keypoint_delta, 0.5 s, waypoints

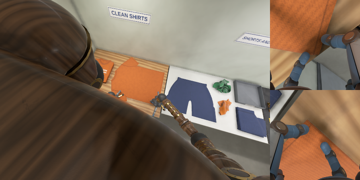R 256 1109 217, 0 100 0, -96 0 28, 45, tips 0 -32 179, 146 0 157, 0 32 179, -146 0 157. L -231 1109 236, 0 100 0, 96 0 -28, 45, tips 0 32 179, 144 0 160, 0 -32 179, -146 0 157. Base. Head 38 70. Camera 1937, 0 94 34, 100 0 0

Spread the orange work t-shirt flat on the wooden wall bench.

R500507500500500500500500500t500500500i500500500m500500500r500500500 L500507499500500500500500500t500500500i503500498m500500500r500500500
